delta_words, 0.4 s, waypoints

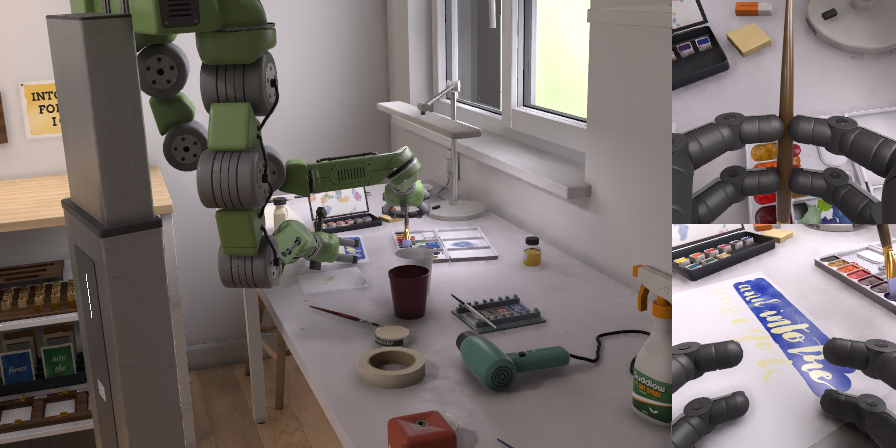R -22 628 1974, 41 36 84, 90 0 -44, 46, tips 18 -31 131, 18 31 131, -18 31 131, -18 -31 131. L 150 567 2093, 10 62 78, 99 0 -13, 1, tips 19 9 130, 18 -8 131, -18 -9 130, -18 10 130. Base. Camera 649, -1 27 96, 100 5 0

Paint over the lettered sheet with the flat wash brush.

R right 1 down 14 near 3 tipnear 1 open 1t500500500i500500500m500508503r500486504 L left 3 down 1 away 1 tipaway 0 close 1t500482487i500528478m500529474r500470476 B500500500
